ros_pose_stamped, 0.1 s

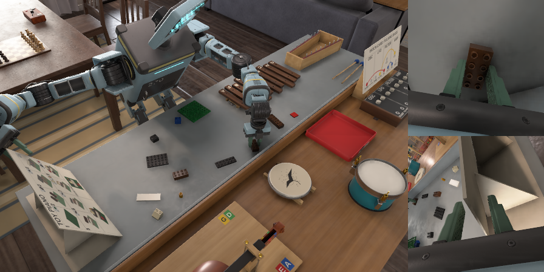R 323 -734 210, 79 36 -49, 9 -86 -50, 36. L 687 122 22, -1 0 -100, 48 88 0, 31. Base. Camera 1292 -659 1039, -55 44 -71, 62 79 0
right_pose: {position: {x: 0.3227, y: -0.7336, z: 0.2098}, orientation: {x: -0.861, y: 0.076, z: -0.437, w: 0.250}}
right_gripper: {position: 0.0362}
left_pose: {position: {x: 0.6865, y: 0.1218, z: 0.0217}, orientation: {x: -0.248, y: -0.969, z: -0.001, w: 0.003}}
left_gripper: {position: 0.0308}
base: {forward: 0.0000, left: 0.0000, turn_left: 0.000}

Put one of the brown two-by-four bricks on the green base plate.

right_pose: {position: {x: 0.3025, y: -0.7431, z: 0.2218}, orientation: {x: -0.861, y: 0.076, z: -0.437, w: 0.250}}
right_gripper: {position: 0.0452}
left_pose: {position: {x: 0.6864, y: 0.1220, z: 0.0207}, orientation: {x: -0.247, y: -0.969, z: -0.001, w: 0.003}}
left_gripper: {position: 0.0002}
